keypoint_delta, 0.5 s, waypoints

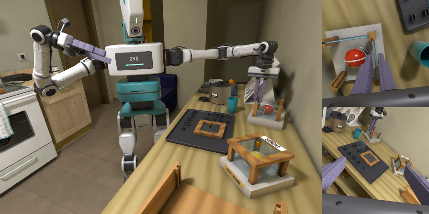R -238 74 742, 92 39 2, 16 -32 -93, 128. L 491 340 831, -4 100 -6, -81 0 59, 13. Base. Camera 446, -2 39 92, 100 6 0

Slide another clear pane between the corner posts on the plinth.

R500500500 L462476509489497483490497485 B500500500
